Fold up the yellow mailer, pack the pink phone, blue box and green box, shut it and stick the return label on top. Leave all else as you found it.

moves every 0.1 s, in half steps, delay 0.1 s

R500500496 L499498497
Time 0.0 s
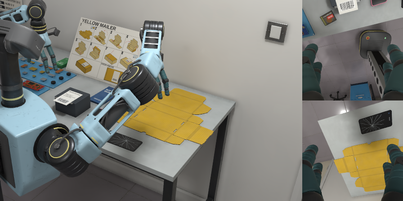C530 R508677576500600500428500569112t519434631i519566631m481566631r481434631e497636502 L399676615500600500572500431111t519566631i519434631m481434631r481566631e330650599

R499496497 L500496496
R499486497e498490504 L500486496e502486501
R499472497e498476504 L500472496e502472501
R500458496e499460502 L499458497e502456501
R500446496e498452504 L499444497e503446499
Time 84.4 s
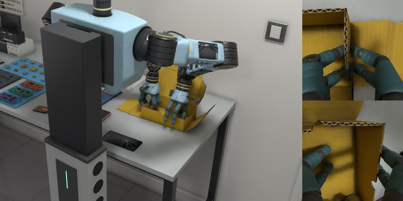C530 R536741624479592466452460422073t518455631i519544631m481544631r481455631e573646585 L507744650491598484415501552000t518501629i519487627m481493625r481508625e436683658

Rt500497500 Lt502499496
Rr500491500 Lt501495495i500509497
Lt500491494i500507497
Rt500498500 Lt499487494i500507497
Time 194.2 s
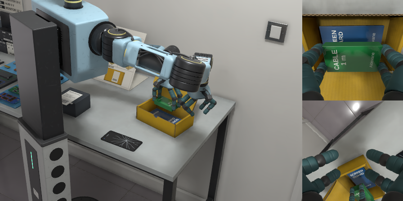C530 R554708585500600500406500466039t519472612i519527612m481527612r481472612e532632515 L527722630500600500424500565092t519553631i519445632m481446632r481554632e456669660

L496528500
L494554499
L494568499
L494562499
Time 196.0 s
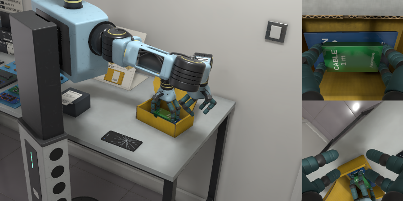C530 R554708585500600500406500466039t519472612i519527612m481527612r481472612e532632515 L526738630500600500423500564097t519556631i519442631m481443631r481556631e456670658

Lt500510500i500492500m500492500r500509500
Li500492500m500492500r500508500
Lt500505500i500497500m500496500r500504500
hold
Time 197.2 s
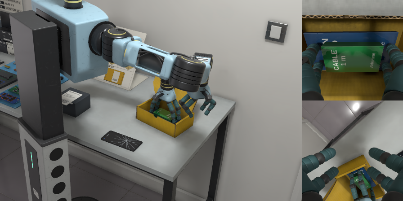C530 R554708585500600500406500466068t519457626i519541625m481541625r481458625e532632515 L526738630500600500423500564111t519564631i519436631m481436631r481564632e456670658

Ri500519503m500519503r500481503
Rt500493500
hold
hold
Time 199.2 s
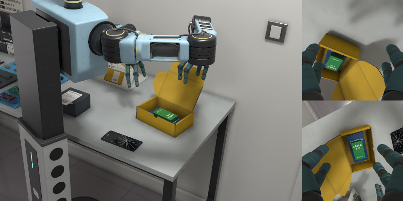C530 R549685624493600494422491438078t519453631i519548631m481545631r481451631e545624552 L491713667528594481537508593111t519564631i519436631m481436631r481564632e404663707

R478478597500482504500t500505500i500495500m500495500r500504500 L444506602488576458500
R483484579501486503500t500505500i500495500m500495500r500504500 L458504584492562464500
R490490549t500505500i500495500m500495500r500504500 L474502554494540477500
Rt500505500i500495500m500495500r500504500
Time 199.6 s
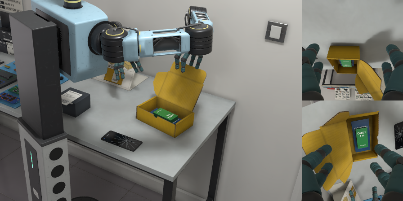C530 R546682639491599492428488432068t519459631i519543631m481540631r481455631e545624567 L483714682537586464570501572111t519564631i519436631m481436631r481564632e387656709

Rt500505500i500495500m500495500r500504500
Rt500505500i500495500m500495500r500504500
R499498497500498500500t500505500i500495500m500495500r500504500
Rt500505500i500495500m500495500r500504500
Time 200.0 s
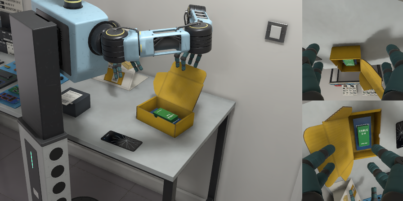C530 R546681640492599492428489431057t519465631i519538631m481534631r481459631e545624567 L482714683537585462572500570111t519564631i519436631m481436631r481564632e386655709

Rt500505500i500495500m500495500r500504500
Rt500505500i500495500m500495500r500504500
Rt500505500i500495500m500495500r500505500
Rt500505500i500495500m500495500r500505500
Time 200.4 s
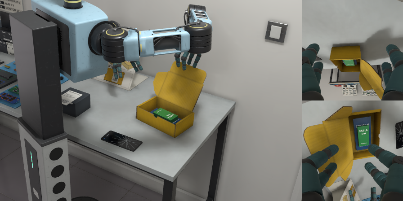C530 R546681640491599492429488431046t519470631i519533631m481529631r481463631e545624568 L482714683537585462572500570111t519564631i519436631m481436631r481564632e386655709

R501498494t500505500i500495500m500495500r500505500 L500498496
Rt500505500i500495500m500495500r500505500
Rt500506500i500495500m500495500r500505500 L500500496
Rt500506500i500494500m500495500r500505500
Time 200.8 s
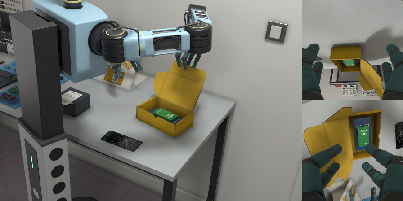C530 R546681640491599492429488431034t519477631i519527631m481524631r481469631e545624567 L483714683537585462572500570111t519564631i519436631m481436631r481564632e387656709

Rt500506500i500494500m500495500r500506500
Rt500506500i500494500m500495500r500506500
Rt500506500i500494500m500495500r500506500
Rt500506500i500494500m500495500r500506500
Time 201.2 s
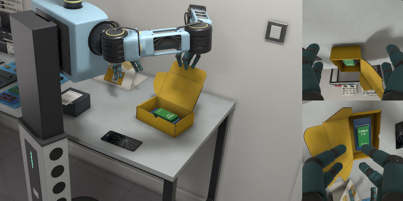C530 R546681640491599492429488431021t519484631i519521631m481518631r481475632e545624567 L483714682537585462572500570111t519564631i519436631m481436631r481564632e387656709

Rt500506500i500494500m500495500r500506500
Rt500506500i500494500m500495500r500506500
Rt500506500i500494500m500495500r500506500
Rt500506500i500494500m500495500r500506500
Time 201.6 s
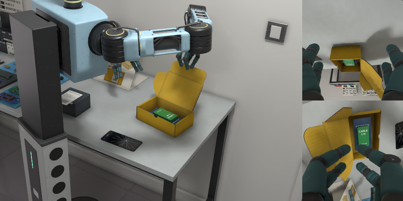C530 R546681640491599492429488431007t519491631i519514631m481513631r481482632e545624567 L483714682537585462572500570111t519564631i519436631m481436631r481564632e387656709

Rt500505500i500494500m500495500r500506500
Ri500494500m500495500r500506500
Ri500494500m500495500r500506500 B500492506
Ri500494500m500496500r500506500 B501477517
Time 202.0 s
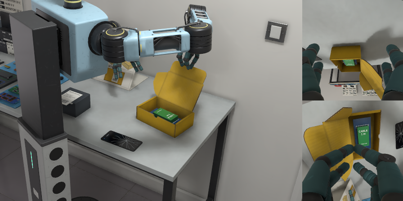C530 R546681640492599492429488431000t519495632i519509632m481507631r481488632e545624567 L482714682537585462571500570111t519564631i519436631m481436631r481564632e387656708

Ri500495499m500497500r500506499 B502462528
Rr500506500 B502456533
Rt500504498i500493497m500496498r500504498 B502458531
Rm500496498 B501470522
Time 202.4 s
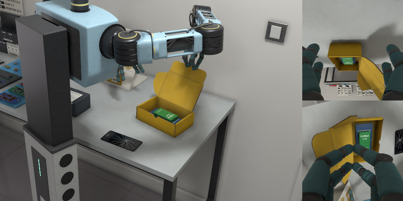C530 R554681637492599492435488425000t519494632i519507632m481506632r481492632e558624565 L487714674540585466565500576111t519564631i519436631m481436631r481564632e388656692

Ri500494497 B500486510
Rt500504498i500493497m500495498r500504498
Ri500492497r500505498
Ri500493497m500495498 L496498500
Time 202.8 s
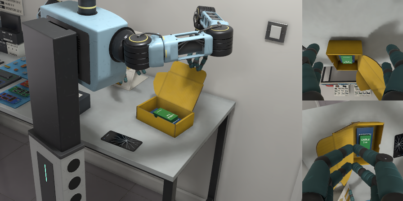C530 R554681638493599491437488424000t519495632i519507632m481505631r481492631e561624566 L486714674541585466564500577111t519564631i519436631m481436631r481564632e388655689

hold
hold
hold
Rt500503498i500494497
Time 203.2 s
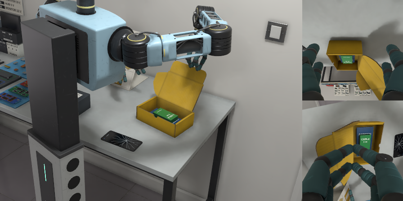C530 R555681637492599491437488424000t519495632i519507632m481505631r481492631e561624565 L487714673541585466564500577111t519564631i519436631m481436631r481564632e389656689

hold
hold
Rm500496498
Ri500495497
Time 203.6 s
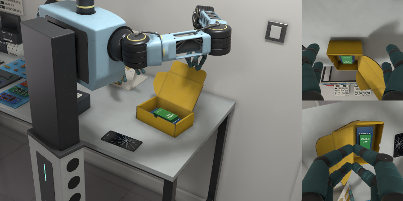C530 R554681637492599491437488424000t519494631i519506631m481505631r481492631e561624565 L487714673541585466564500577111t519564631i519436631m481436631r481564632e389656689

hold
R503502508t500503498r500504498 L510502503t500492500i500506500m500507500r500494500
R510512550 L547518522t500488500i500511500m500512500r500489500
R522524591t500502499i500495498 L586532538t500488500i500511500
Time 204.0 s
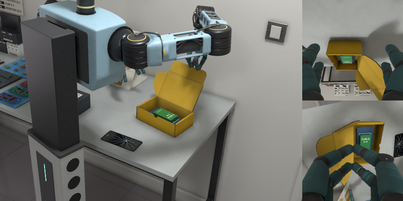C530 R555682639492599491437488424000t519494631i519507631m481505631r481492631e560624568 L489715674541585466564500577100t519558631i519441632m481441632r481559632e391657689

R534526608 L604536530t500488499i500510499m500511499r500490499
R536522596500500500500 L595530512t500488500i500510499m500511499r500490499
R523510559 L559516495t500488500i500510499m500511500r500490499
Ri500496498 Lt500494500i500512500m500511500r500489500
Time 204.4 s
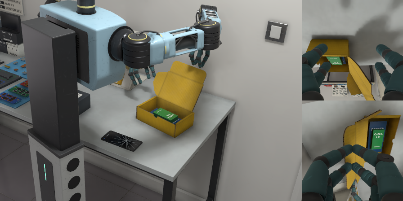C530 R561686656491599490437486424000t519494631i519507631m481505631r481492631e552627585 L505720678540585465564501577073t519543631i519453631m481454631r481547631e406663689

R501496503 Lt500495500i500505500m500506500r500495500
L500498496i500506500m500505500r500495500
R501500498m500497498 Lt500496500i500504500m500504500r500496500
Lt500490499i500516499m500515499r500484499
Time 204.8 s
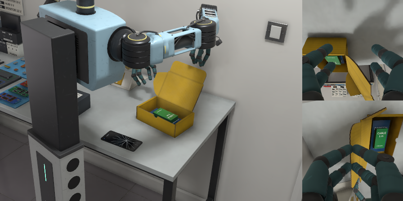C530 R561685656492599491437488424000t519494631i519507631m481505631r481492631e551627586 L505720677541585466564500577061t519538631i519461631m481461631r481541631e407663689

Rt500502499 Lt500497500i500505500m500505500r500495500
Lt500502500i500499500m500498500r500501500
Lr500505500
R496496495 L496498498
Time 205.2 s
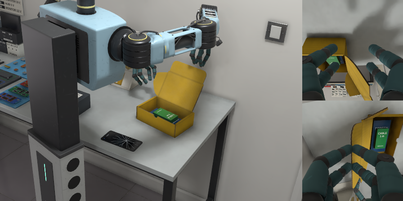C530 R561686657492599491437488424000t519494631i519507631m481505630r481492631e551627586 L505720678541585466564500577055t519536631i519465631m481464631r481536631e407663689

hold
L498498499
Li500499500
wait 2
R498514495r500503498
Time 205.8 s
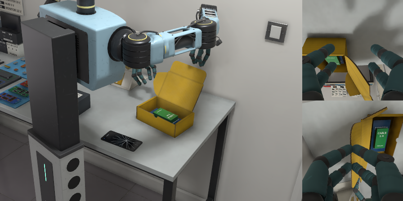C530 R561685657492599491437488424000t519494631i519507631m481505630r481492631e551627586 L505720678541585466564500577059t519538631i519462631m481462631r481538631e407663689

R498528495501500498500
R497536494
R496530491i500497498
R484508478507500495500
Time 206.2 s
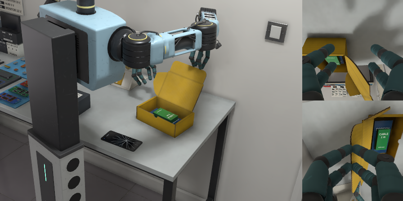C530 R560690656493599491437488424000t519494631i519507631m481505630r481492630e552629585 L505720678541585466564500577059t519538631i519462631m481462631r481538631e407663689

R470486462512500490500
R456474445515500488500t500513493i500480488m500481489r500520489
R449470437515500488500t500524484i500465473m500466474r500534475
R447474434515500488500t500529478i500459463m500461464r500541465
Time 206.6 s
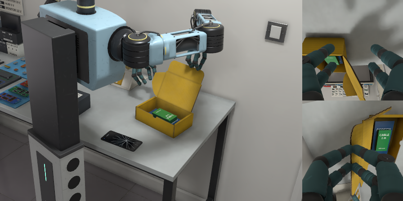C530 R555687650500600499436499423000t519495629i519505629m481503629r481493629e558626573 L505720678541585466564500577059t519538631i519462631m481462631r481538631e407663689

R448482436518500487500t500528482i500462470m500464470r500537471
R455490445523500483500t500524486i500466475m500468475r500533476
R465500455528500476500t500521489i500470481m500472481r500528482
R472512463533502472500t500517492i500474485m500477486r500523487
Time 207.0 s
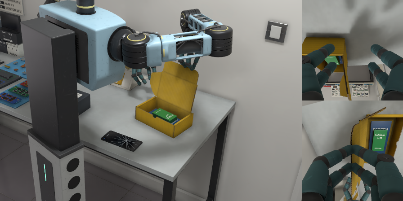C530 R548684641511599512437516424000t519496629i519505630m481503629r481494629e562623560 L505720678541585466564500577059t519538631i519462631m481462631r481538631e407663689

R477522470535502471500t500514494i500479489m500482490r500518491
R477532470535500473500t500510496i500485493m500488494r500513494e506510454
R479542471531500476500t500507499i500491497m500493498r500507498
R480554474524500483500t500507498i500490496m500493497r500508497
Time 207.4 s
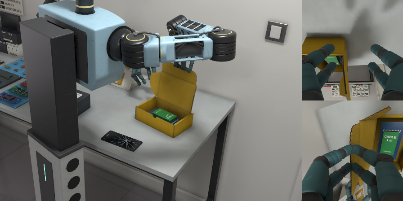C530 R544685637528591532442542430000t519495631i519506631m481504630r481492630e563624552 L505720677541585466564500577059t519538631i519462631m481462631r481538631e407663688

R484560478516500490500t500509497i500488495m500491496r500510496
R487556482509500496500t500511496i500487494m500489495r500511495 L503496495
R487556482t500512495i500486493m500488494r500513494 L504492488
R490556485t500510496i500487494m500490495r500511495 L504490484
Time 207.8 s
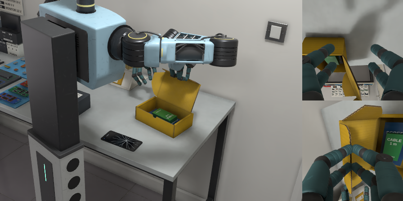C530 R542695634532586539444550434000t518495632i519506631m481504630r481492630e563629549 L506720677541585466564500577059t519538631i519462631m481462631r481538631e407663688

R493556492500500500500t500508497i500490496m500493497r500508497 L505490482
R501554498 L505490482
R504552502 L506490485
R506546505t500506497i500490496m500493497r500507497e498514517 L505492487
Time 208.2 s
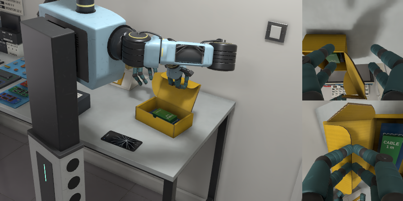C530 R542703634532586539444550434000t518495632i519507632m481504631r481492631e563633551 L506718674541585467564500577059t519538631i519462631m481462631r481538631e408662688

R506536505r500508497e499508515 L504492488
R504522505t500503498i500493497m500497498r500504498e499508511 L501494489
R502506501i500494497e499506502
R495480493e501492494 L499498497
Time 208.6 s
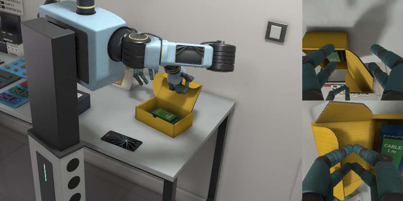C530 R543708635532587539444550434000t518495632i519507632m481505631r481492631e563635552 L507718673541585466564500577059t519538631i519462631m481462631r481538631e408663689

R490456485m500496498
R489434487
R496424495t500503498
R505416507
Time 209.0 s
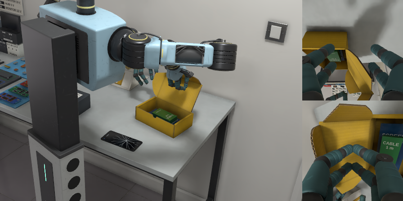C530 R541699633532586539444550434000t518494631i519507632m481505631r481492631e563631550 L507718673541585466564500577059t519538631i519462631m481462631r481538631e408663689

R511418513
R508438511i500495497
hold
hold
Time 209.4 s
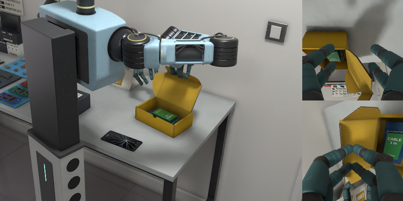C530 R543688635532586539444550434000t518494631i519507631m481505631r481492631e563626549 L507718673541585466564500577059t519538631i519462631m481462631r481538631e408663689

Rt500503499i500495498
hold
Rr500503498
Rt500502499i500495498
hold
R500500500
Rr500504499
R500500500i500496498
hold
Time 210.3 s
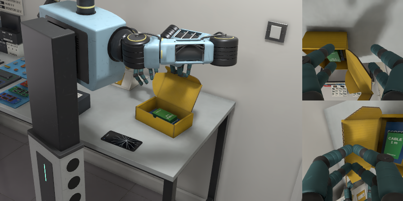C530 R543688635532587539444550434000t518494631i519507631m481505630r481492630e563626549 L507718673541585466564500577059t519538631i519462631m481462631r481538631e408663689

R498500499
hold
Rm500497498
R503500504t500500499i500498499m500499499r500502499 L499500497
R510502512501500498500t500493500i500505500m500506500r500496500 L498500495
R514502516501502498500t500486500i500514500m500514501r500489500e499498515 L499502493500502500500
R514502516504502497500t500484501i500516501m500515501r500487501e499496511 L500502491
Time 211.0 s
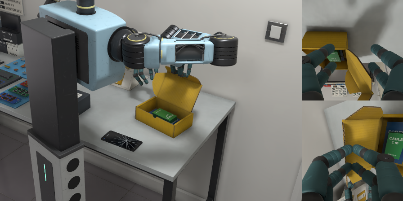C530 R544689636532586539445550434001t518491631i519508631m481507630r481491630e563627550 L507718673541585466564500577059t519538631i519462631m481462631r481538631e408663689

R512504515t500489500i500512500 L499504493e505502498
R508508511t500496500i500506500r500495500 L499502493e504500500
R507512508r500498500
R509522509t500501500i500499500
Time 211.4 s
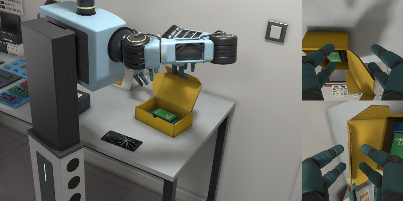C530 R546690639533586540444552435028t518478631i519522631m481520631r481480631e563626552 L507718672540585466565500576059t519538631i519462631m481462631r481538631e409664689

R511526510500500500500i500499500 L499500497
R510528512t500501500
R507524508m500499500
R504514505
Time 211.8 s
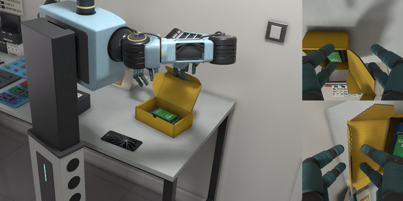C530 R548694641533586539444551435026t518479631i519521631m481521631r481479631e563628554 L507718672540585466565500576059t519538631i519462631m481462631r481538631e409664689

Rt500501500i500499500r500501500
hold
hold
hold
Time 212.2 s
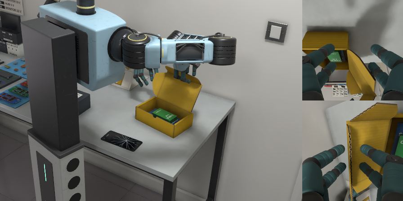C530 R548696642533586539444552435024t518480631i519520631m481520631r481480631e563628554 L507719672540585466565500576059t519538631i519462631m481462631r481538631e409664689

Rt500505500i500495500m500494500r500505500
hold
Rt500505500i500495500r500505500
Rt500505500i500495500m500494500r500505500
Rt500505500i500495500m500494500r500505500
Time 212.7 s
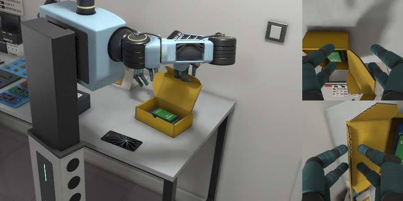C530 R548696642533586539444552435013t518485631i519515631m481514631r481485631e563628554 L507719672540585466565500576059t519538631i519462631m481462631r481538631e409664689

Rt500505500i500495500m500494500r500505500
Rt500503500i500495500m500494500r500505500
Rt500499500i500495500m500494500r500505500
Ri500495500r500505500
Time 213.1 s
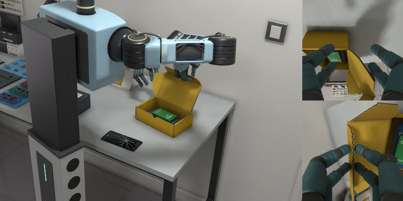C530 R548695642533586539444552435004t518489631i519510631m481508632r481490631e563628554 L507719672540585466565500576059t519538631i519462631m481462631r481538631e409664689

Ri500495500m500499500r500500499
Rt500507497i500492496m500490495r500510495
Rt500520490i500475484m500473482r500528483
Rt500529482i500463469m500461467r500541468
